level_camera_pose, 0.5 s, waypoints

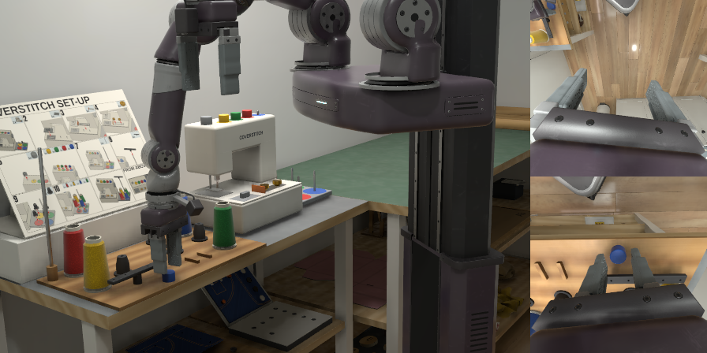R -214 492 1370, 0 100 0, -47 0 -88, 39. L -88 104 1088, 0 100 0, 63 0 -78, 94. Base. Camera 537, -1 23 97, 100 3 0
R447623593500600500453500412039 L478526522500600500563500422094 B500500500

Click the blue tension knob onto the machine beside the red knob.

R447627593500600500453500412039
